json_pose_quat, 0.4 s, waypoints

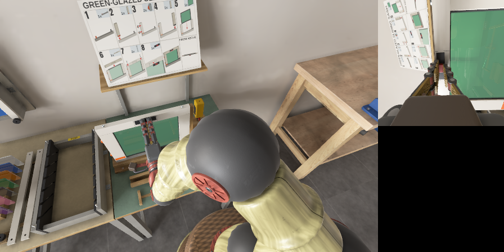R 535 175 302, 100 0 5, 5 -1 -100, 11. Base. Head -19 52. Camera 46 168 874, 59 -20 -78, -32 -95 0
{"arm": {"position": [0.535, 0.175, 0.302], "rotation": [0.510, -0.489, 0.487, -0.513], "gripper": 0.011}, "base": [0.000, 0.000, 0.000], "head": [-0.330, 0.900]}

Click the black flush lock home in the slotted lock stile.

{"arm": {"position": [0.532, 0.176, 0.302], "rotation": [0.510, -0.490, 0.487, -0.513], "gripper": 0.000}}
